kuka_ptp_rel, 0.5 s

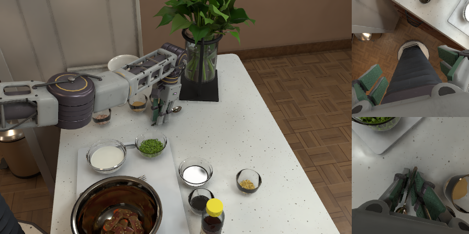R joints 73 37 -83 39 88 -92 15, 668 -443 24, -26 6 -97, 22 98 0, 16. L joints 107 20 -81 116 -69 96 -82, 349 -49 347, 0 0 -100, 0 -100 0, 112. Torso joints 457. Camera -20 -975 851, 60 41 -69, 56 -83 0

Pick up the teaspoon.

R: PTP_REL {A1 -0.01, A2 -0.35, A3 0.03, A4 -0.60, A5 0.00, A6 -0.13, A7 -0.24}
R: GRIP(0.0)
L: PTP_REL {A1 -0.01, A2 0.05, A3 0.00, A4 0.03, A5 0.00, A6 0.00, A7 -0.01}
